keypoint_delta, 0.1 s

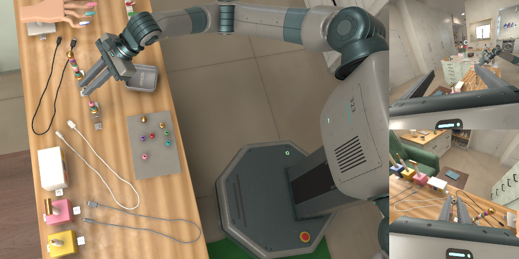R -218 1078 475, -65 66 -37, -49 0 87, 17. L -23 832 -59, -70 7 71, 72 0 70, 128. Base. Camera 2115, 8 95 31, 100 -9 0

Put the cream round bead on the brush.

R500519500491501514508501485 L500500500500500500500500500 B500500500
